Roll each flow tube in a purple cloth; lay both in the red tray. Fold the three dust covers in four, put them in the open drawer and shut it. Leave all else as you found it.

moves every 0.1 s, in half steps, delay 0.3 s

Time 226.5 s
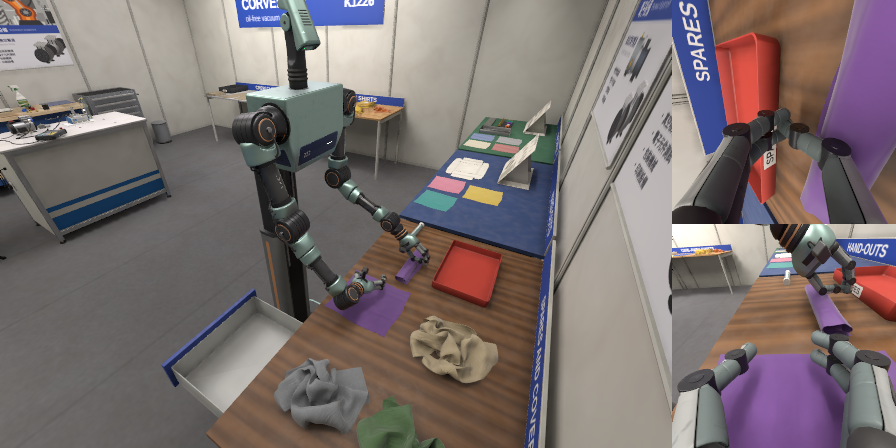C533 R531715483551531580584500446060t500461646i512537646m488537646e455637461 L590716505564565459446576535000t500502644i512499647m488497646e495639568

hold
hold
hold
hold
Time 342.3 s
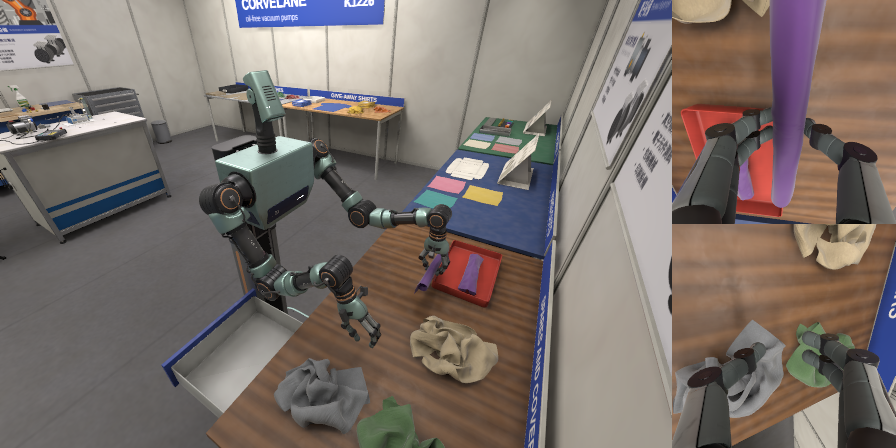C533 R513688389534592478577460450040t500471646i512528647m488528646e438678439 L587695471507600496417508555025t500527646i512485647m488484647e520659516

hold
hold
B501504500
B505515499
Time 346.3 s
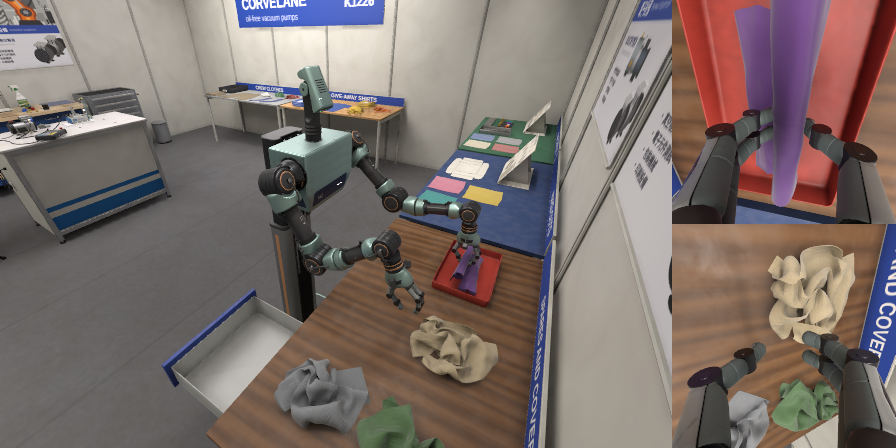C533 R550688418534592478577460450040t500471646i512528647m488528646e476678468 L632709499512599492417515554025t500527646i512485647m488484647e558659548

L488506507501500502500
L488506509501500504500
L488504509501500504500
L486506508503500503500
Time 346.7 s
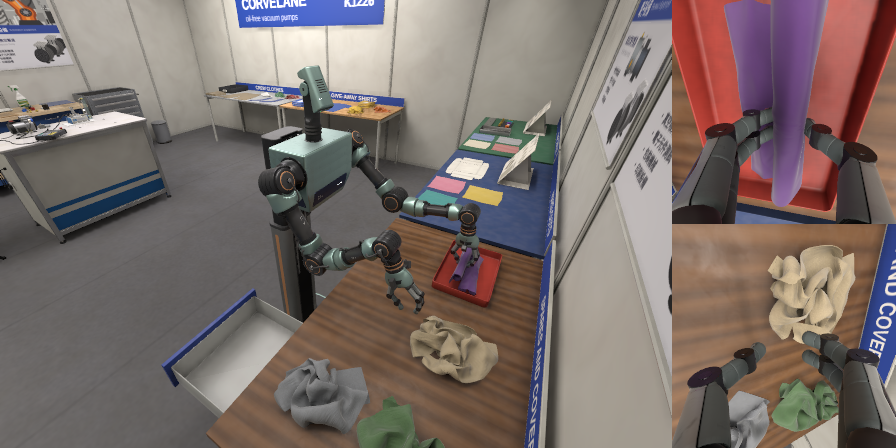C533 R550688418534592478577460450040t500471646i512528647m488528646e476678468 L631712499511599493417513554025t500527646i512485647m488484647e558660548

L488506507503500503500
L488506507
L490506508501500502500
L491506505501500502500
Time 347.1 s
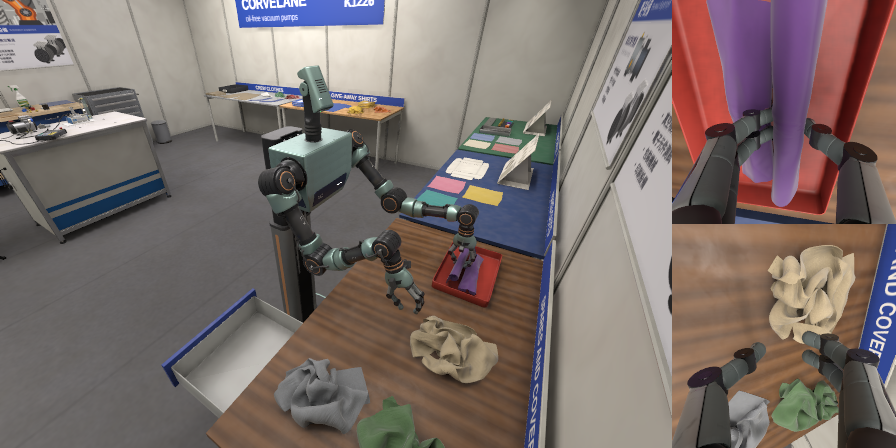C533 R550688418534592478577460450040t500471646i512528647m488528646e476678468 L628714501509599495417510554025t500527646i512485647m488484647e557661549

L493504505501500502500
L493506503501500502500
L493506505503500501500
L493506505503500501500
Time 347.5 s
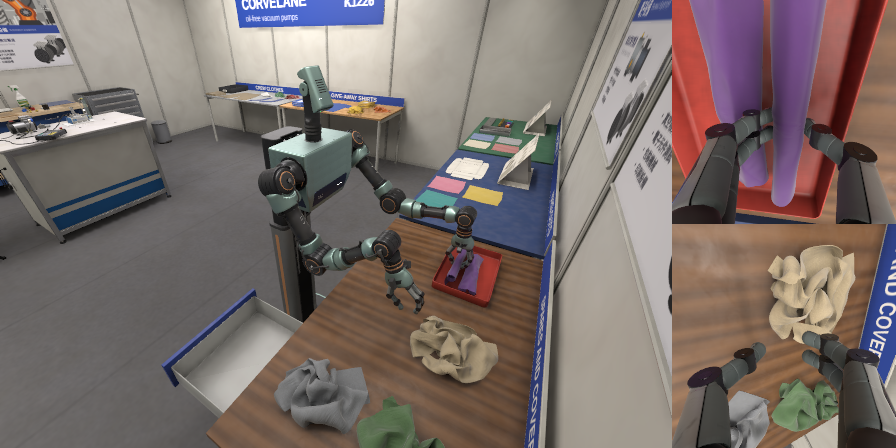C533 R550688418534592478577460450040t500471646i512528647m488528646e476678468 L627716502507600496417508554025t500527646i512485647m488484647e556662549

L493506505501500502500
L493506505501500502500
L495504504
L496504501
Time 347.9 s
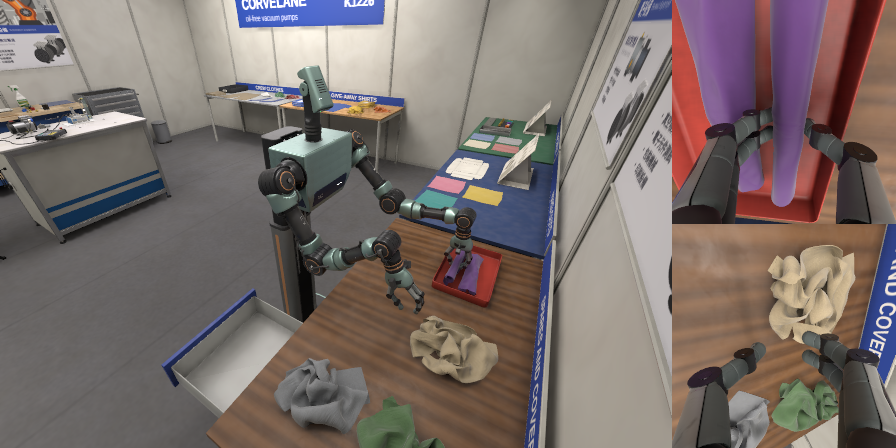C533 R550688418534592478577460450040t500471646i512528647m488528646e476678468 L626718503506600497416506555025t500527646i512485647m488484647e556663549

L496504501
L496504501
L496504501
L496502501
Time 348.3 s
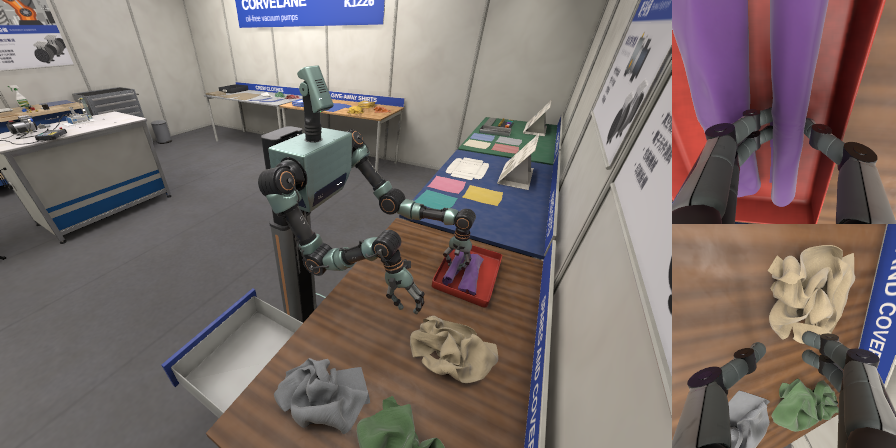C533 R550688418534592478577460450040t500471646i512528647m488528646e476678468 L625720503505600497416505555025t500527646i512485647m488484647e556663550

hold
hold
hold
L498498501m500512495
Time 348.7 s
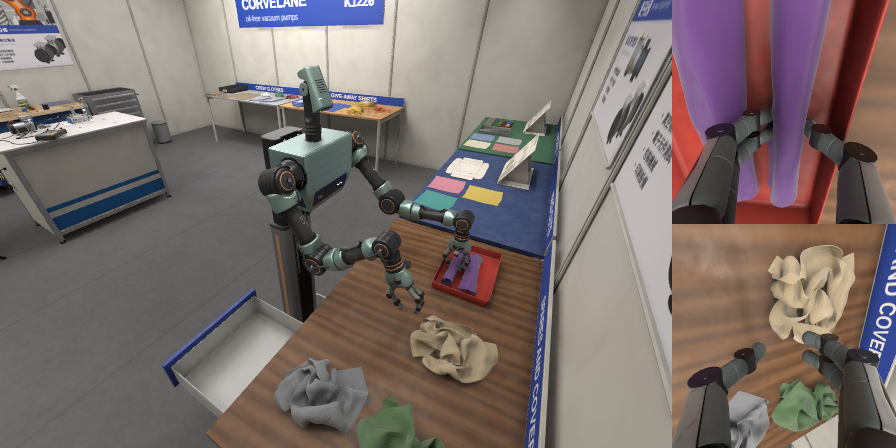C533 R550688418534592478577460450040t500471646i512528647m488528646e476678468 L624721504505600497416505555025t500527646i512485647m488484647e555663550

Lt500487496i500508496m500508496
Lt500494498i500498498m500498498
Lt500499499i500490499m500491499
Lt500501500i500489500m500490500
Li500491500m500491500
Lm500496500
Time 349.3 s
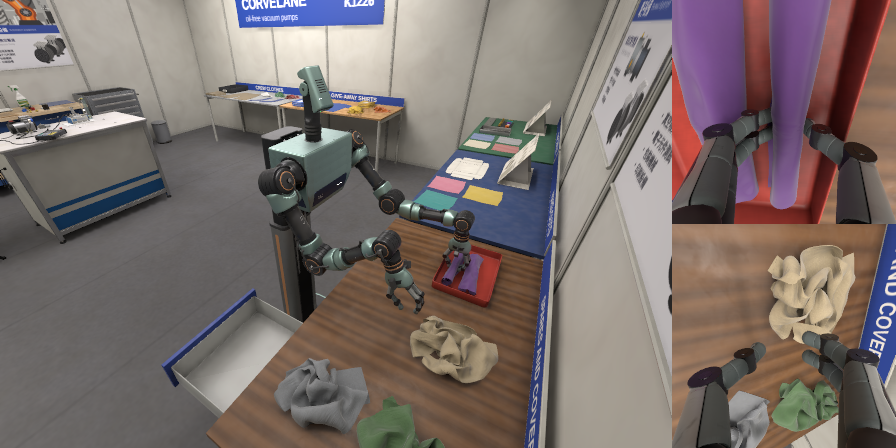C533 R550688418534592478577460450040t500471646i512528647m488528646e476678468 L624721504505600497416505555026t500526645i512483646m488482646e555663550

Li500499500m500499500
Li500501500
hold
hold
L497490503
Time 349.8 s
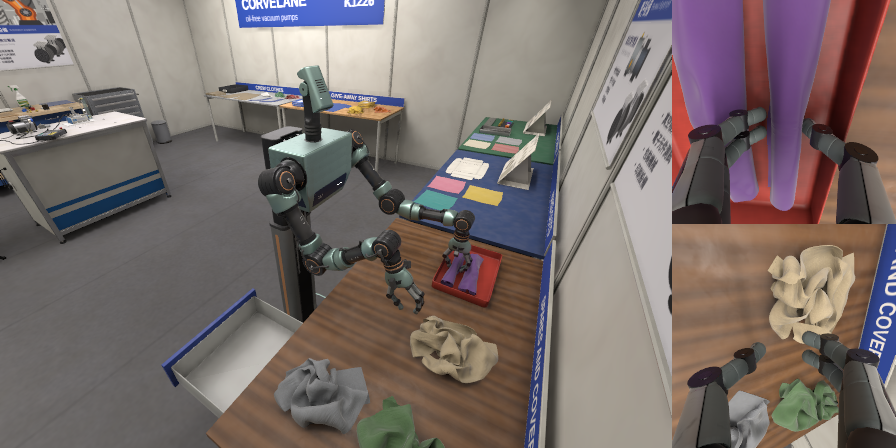C533 R550688418534592478577460450040t500471646i512528647m488528646e476678468 L624721503505600497416505555037t500527646i512473646m488473646e555663550

L497484503
L498482501
L498482501
L498482501
L498482501
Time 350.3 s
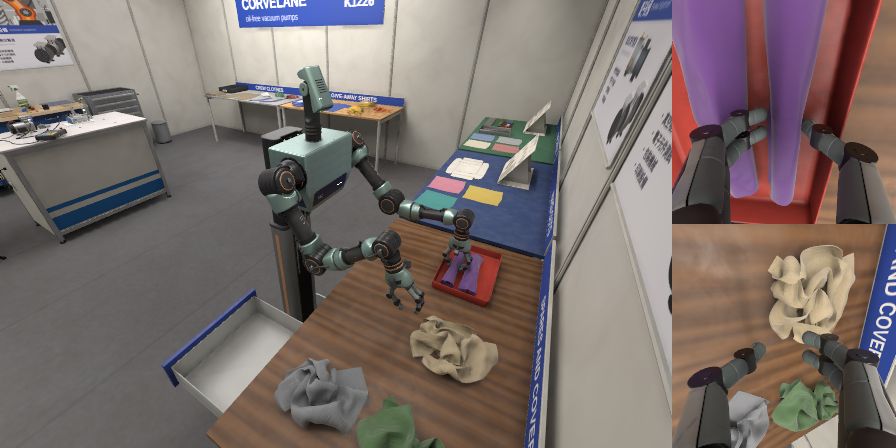C533 R550688418534592478577460450040t500471646i512528647m488528646e476678468 L624719504505600497416505555036t500527646i512474646m488473646e555664550

L498480501
L498480501
L497474499
L494466496497500499500
